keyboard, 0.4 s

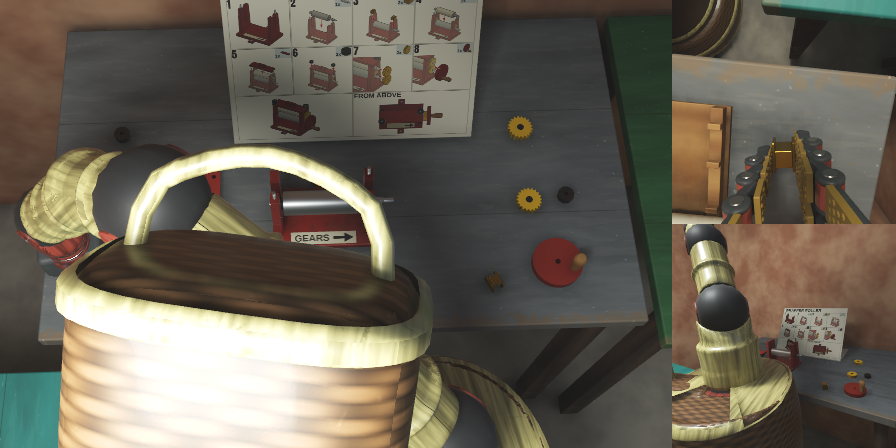R -381 1371 469, 1 100 0, -98 1 -18, 20. Base. Camera 1414, 0 92 39, 100 0 0

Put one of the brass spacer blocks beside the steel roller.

> d48 r54 w22 e1 x10
